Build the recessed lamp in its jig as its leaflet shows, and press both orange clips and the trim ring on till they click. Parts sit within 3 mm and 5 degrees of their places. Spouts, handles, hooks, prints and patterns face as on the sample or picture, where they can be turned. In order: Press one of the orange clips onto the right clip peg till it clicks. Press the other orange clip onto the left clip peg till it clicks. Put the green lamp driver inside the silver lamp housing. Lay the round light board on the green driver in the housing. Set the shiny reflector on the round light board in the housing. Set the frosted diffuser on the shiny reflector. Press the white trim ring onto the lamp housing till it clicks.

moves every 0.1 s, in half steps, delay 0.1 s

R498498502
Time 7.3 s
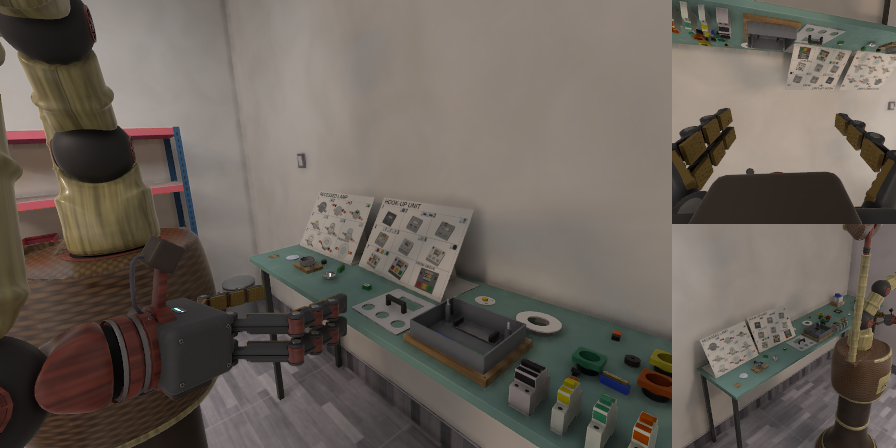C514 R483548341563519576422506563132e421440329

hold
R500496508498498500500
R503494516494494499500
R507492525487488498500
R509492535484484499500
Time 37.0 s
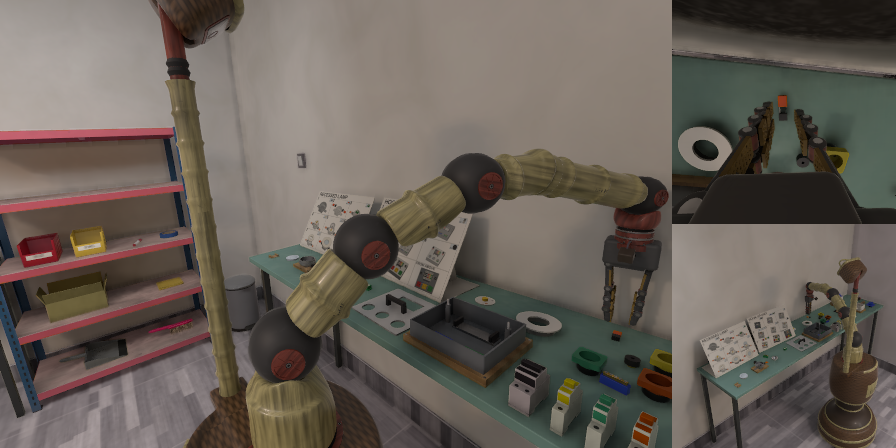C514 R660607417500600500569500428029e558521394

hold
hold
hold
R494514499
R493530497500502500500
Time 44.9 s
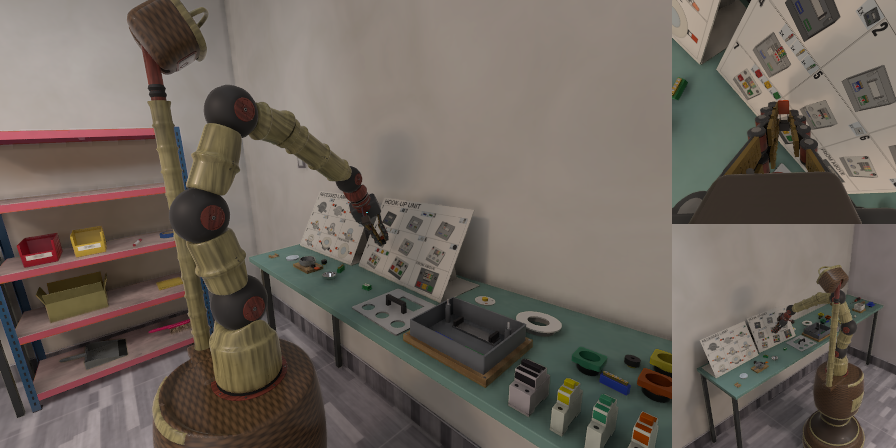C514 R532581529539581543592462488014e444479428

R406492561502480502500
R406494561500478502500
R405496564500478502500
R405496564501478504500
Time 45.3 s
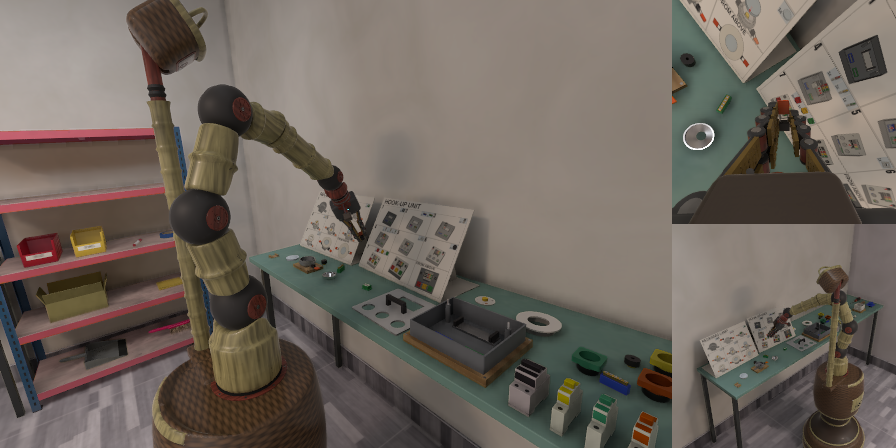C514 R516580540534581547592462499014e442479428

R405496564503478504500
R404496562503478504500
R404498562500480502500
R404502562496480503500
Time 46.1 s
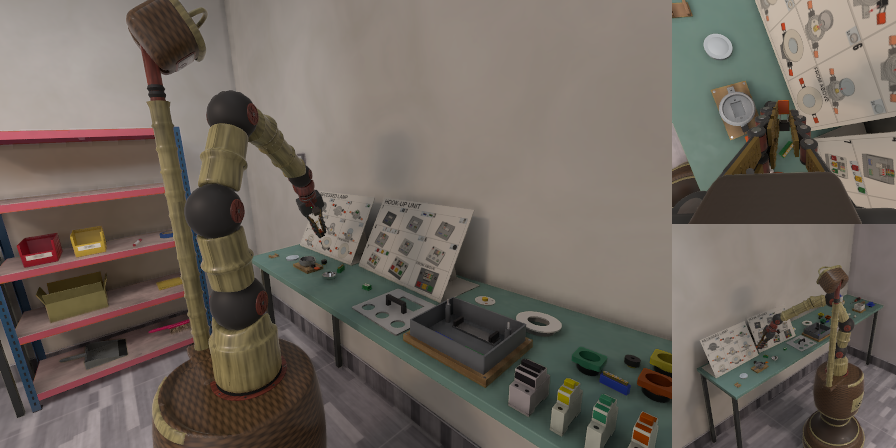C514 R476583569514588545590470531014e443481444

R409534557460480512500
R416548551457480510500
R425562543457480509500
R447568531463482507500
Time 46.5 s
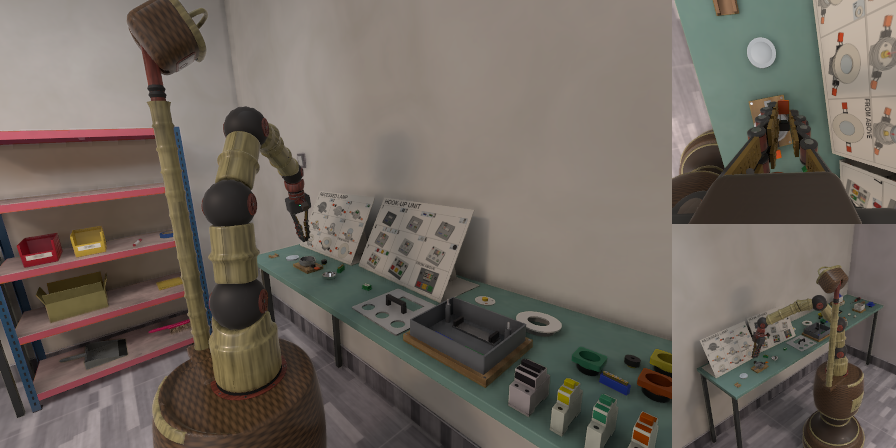C514 R459592580504598518586488549014e443488469

R467564517469486506500
R486546503478490504500
R493530497488494502500
R497512496496496501500
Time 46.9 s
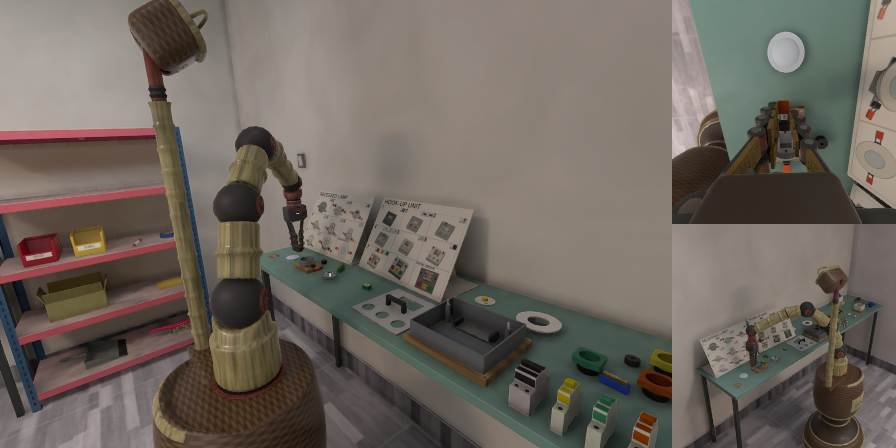C514 R454604582500600501582500557014e443497483

hold
R500496498500500500500
hold
R502498498
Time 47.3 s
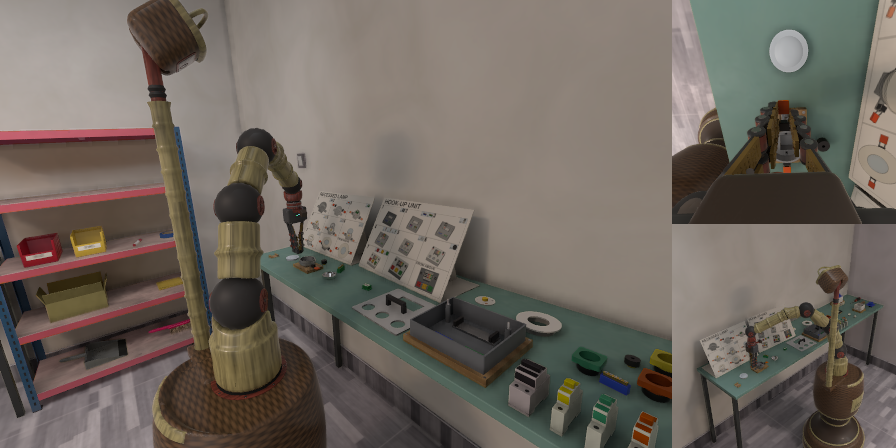C514 R454604582500600500582500557014e443497484

R505508495500502500500
R508520490
R506528491500502500500
R503528493
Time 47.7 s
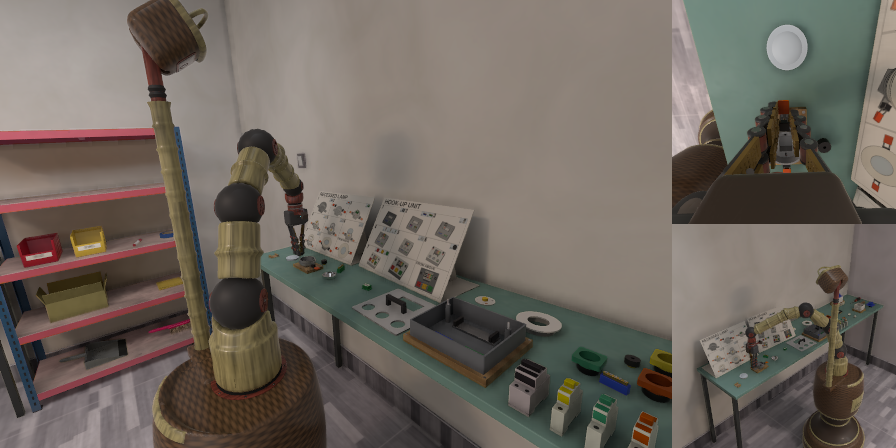C514 R455608581500600500582500557014e444498485

R499522496
R500518498
R500512498
R501514496
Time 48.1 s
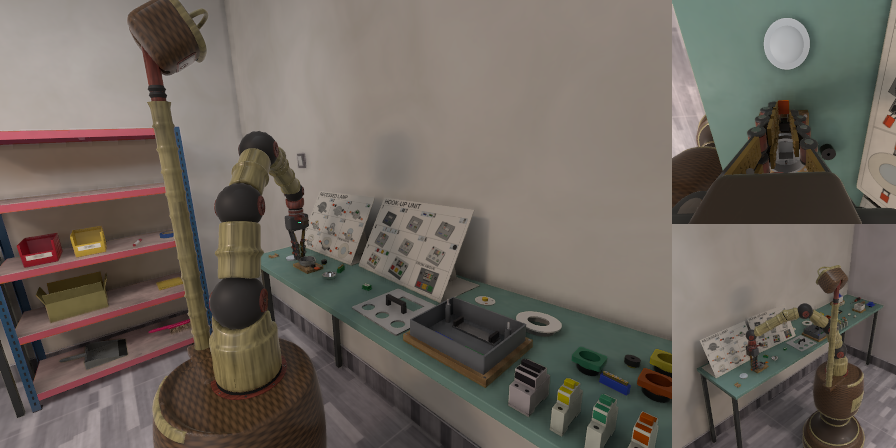C514 R455613581500600500583500556014e444499486

R499514496
R499516494
hold
hold
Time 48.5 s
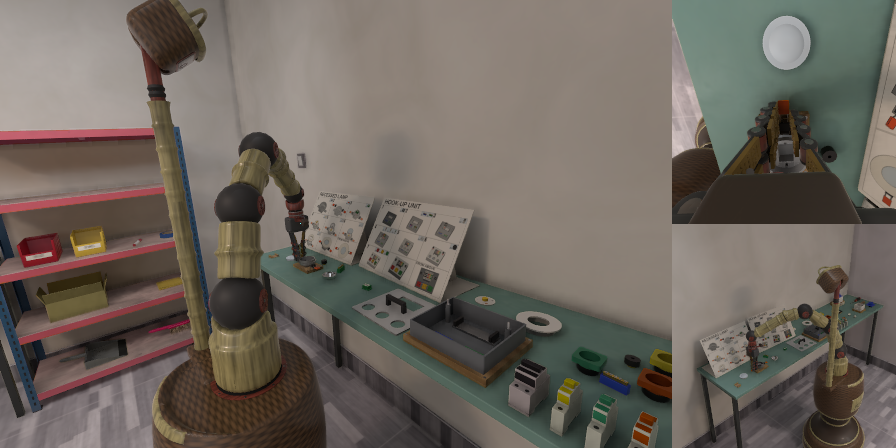C514 R455614581500600500583500556014e444500487

hold
R500506498
R500500498500500500510
R498498498500500502509
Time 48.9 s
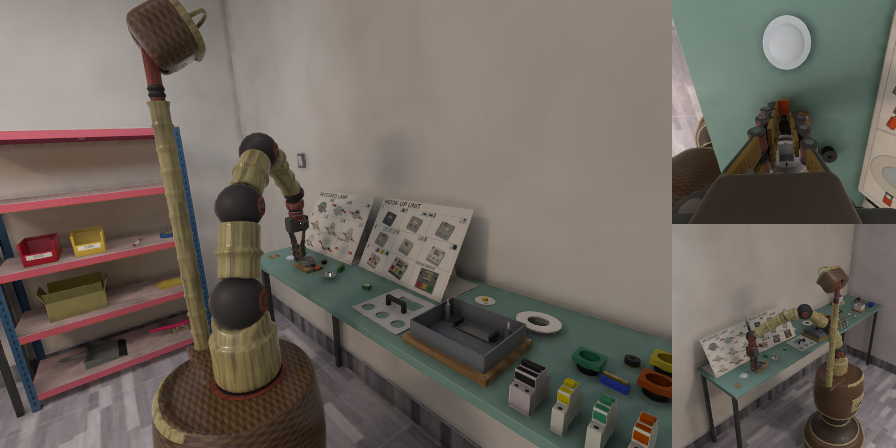C514 R455614581500600499583500556014e444500487

R498498498502500502500
hold
hold
hold
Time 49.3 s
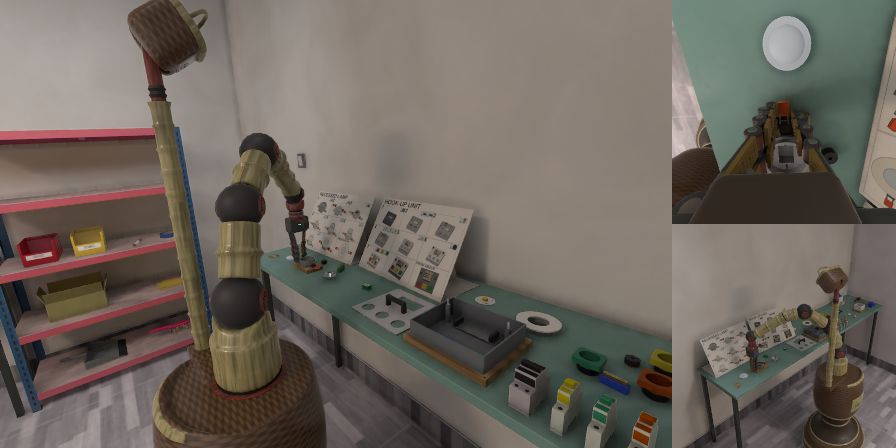C514 R455614582500600500583500556023e444500487

R501492496
R502482498
R500468498
R500458498
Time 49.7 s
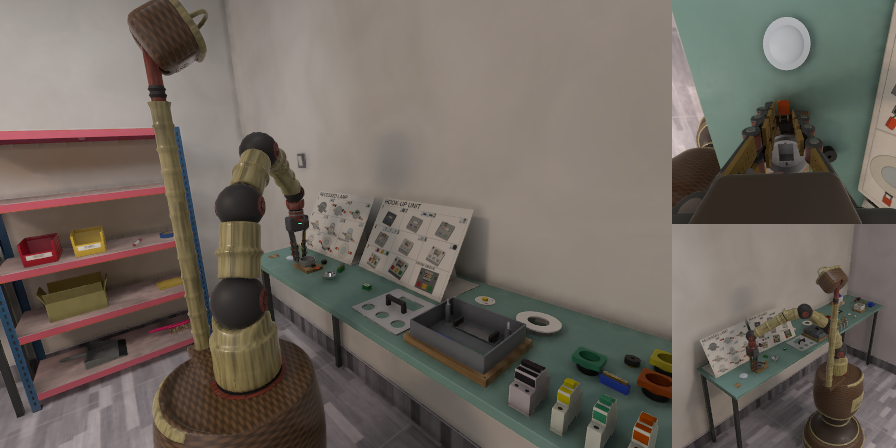C514 R455611582500600500583500556023e444499486

R501454496504500499512
R506444491512498498500
R515432481524498495500
R535426460533496493500
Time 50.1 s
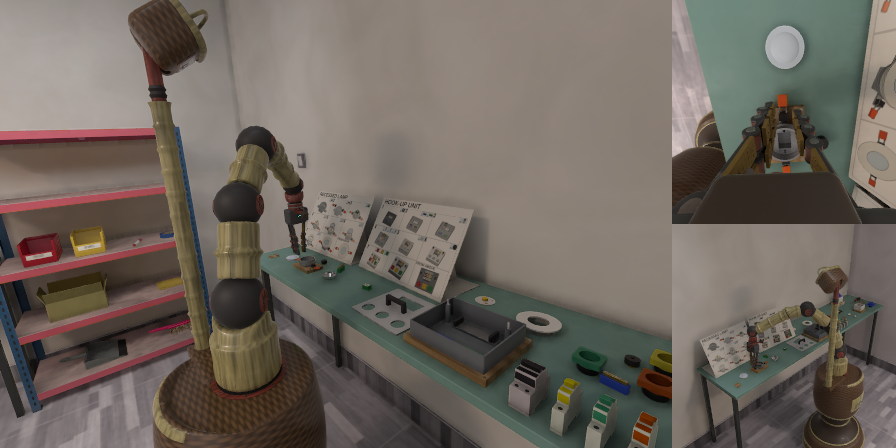C514 R456601580501600508582494557024e444493477

R553430439541496490500
R569444425542496486500
R574458418542498484500
R576472418537498480500
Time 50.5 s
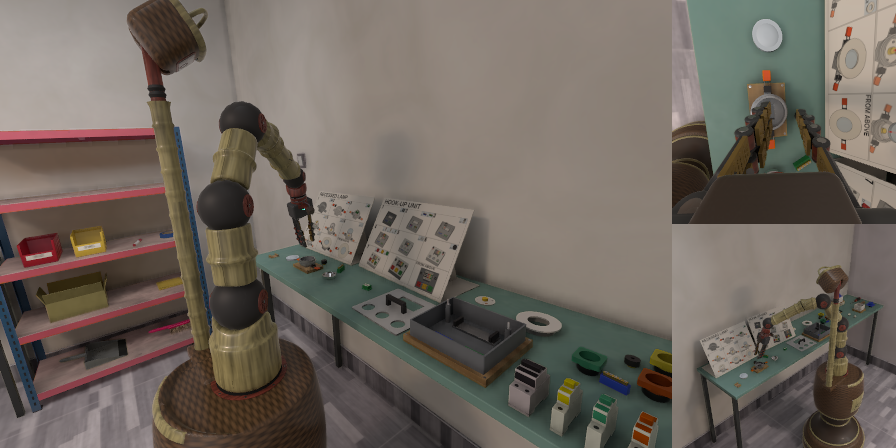C514 R469590567509593537579471554035e443482448

R577480415531498480500
R577486414518498480500
R578492411509500482500
R578496411499500484500
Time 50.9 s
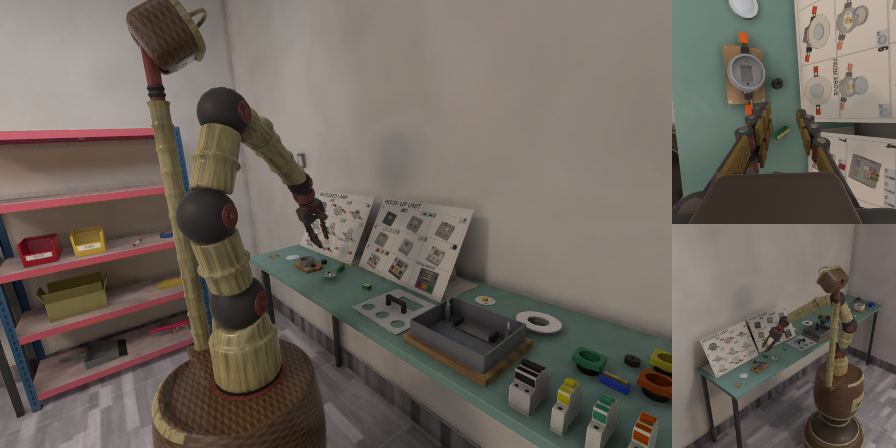C514 R485587549520583551573452549035e440479427

R578498409489500488500
R578502409476500494500
R578508409467500500500
R578514409461500508500
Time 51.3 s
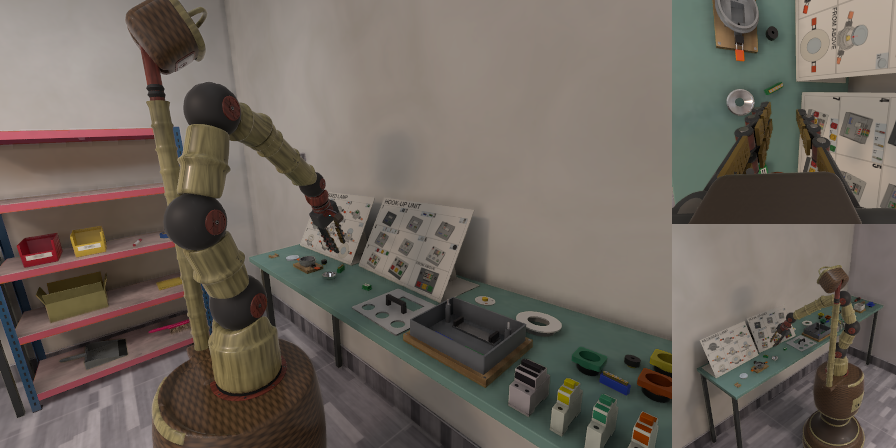C514 R501588531524588541570455555035e438479422

R576522410458500512500
R572534412456498517500
R567546417459498520500
R552556435463498521500
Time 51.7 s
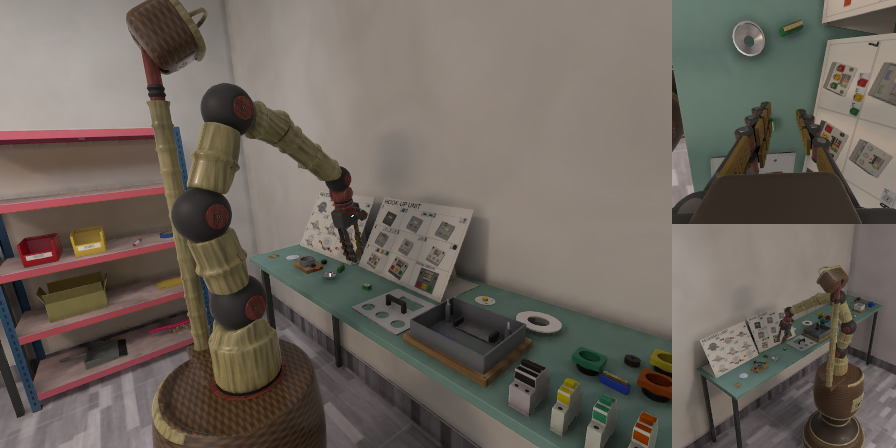C514 R515595514512598516573480565035e447479432

R534558455471498520500
R516548477481498516500
R506532489488498511500
R499514494
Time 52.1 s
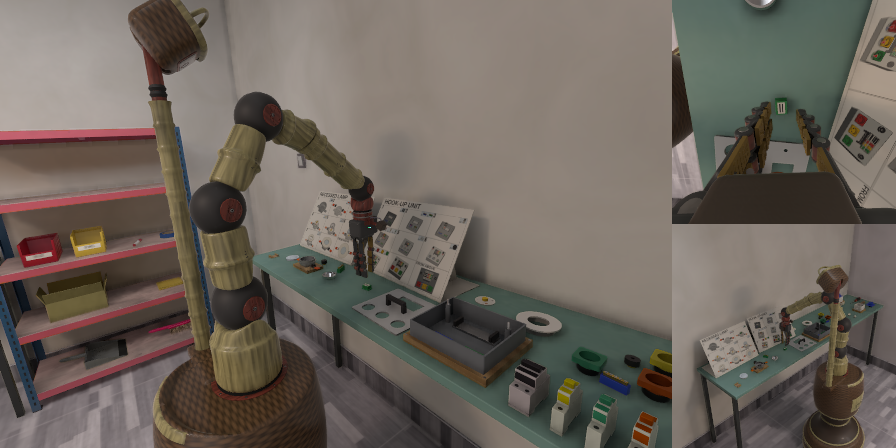C514 R520605508500600501573499568035e457482442

hold
hold
hold
hold
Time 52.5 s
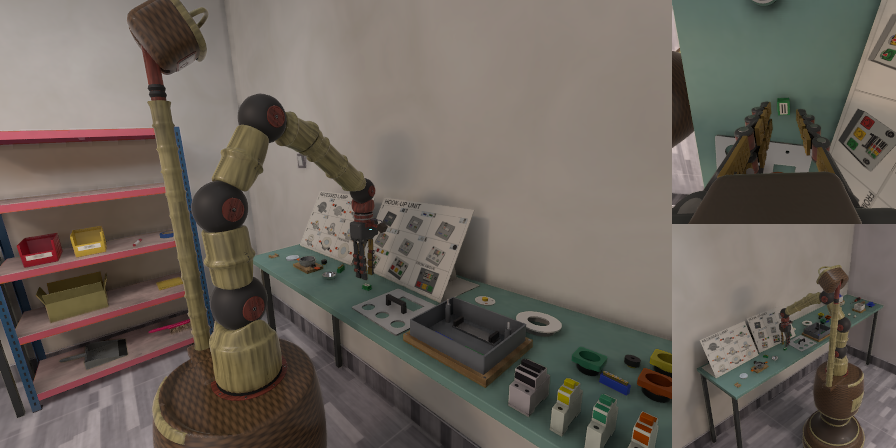C514 R520606507500600500573500568035e458482442

hold
hold
R500498500
hold
hold
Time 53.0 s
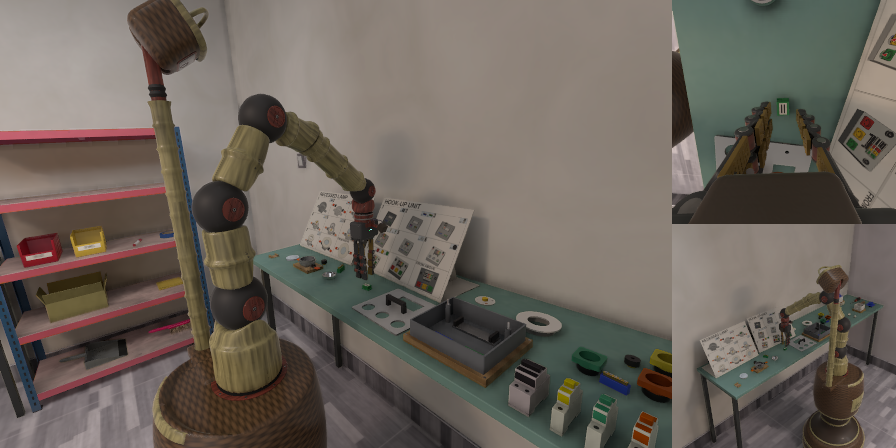C514 R520606508500600500573500568035e458483442

hold
R499510494
R498524492500502500500
R499530494
